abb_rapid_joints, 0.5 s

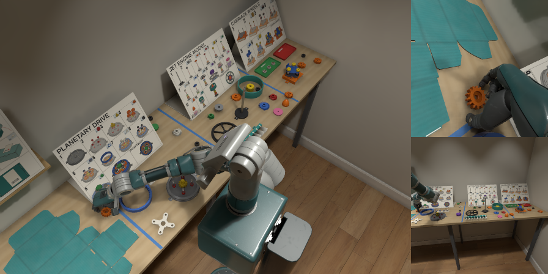R joints 47 14 -67 71 33 -51 24, 605 76 15, 0 0 -100, 85 53 0, 39, tips 15 10 124, 15 84 125, 6 44 74, -10 40 66, -21 39 59. Torso joints 827. Base. Camera -95 397 1351, 33 -52 -79, -84 -54 0
MoveAbsJ [46.6,13.5,-66.8,71.0,32.7,-50.6,24.4], vmax, fine, tool0;
g_MoveTo 39.1;
Set_thumb [14.9,9.7,124.1];
Set_index [14.6,83.8,125.1];
Set_middle [6.3,43.7,73.9];
Set_ring [-9.8,40.0,66.0];
Set_little [-21.2,39.2,59.4];
Set_torso [826.8];
Set_base [0.0,0.0,0.0];

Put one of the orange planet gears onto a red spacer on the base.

MoveAbsJ [46.6,13.5,-66.7,70.9,32.8,-50.5,24.4], vmax, fine, tool0;
g_MoveTo 23.0;
Set_thumb [15.8,18.2,124.2];
Set_index [15.5,75.5,125.2];
Set_middle [6.3,43.4,73.4];
Set_ring [-9.9,40.0,65.5];
Set_little [-21.0,39.1,59.3];
Set_base [0.0,-0.2,0.0];
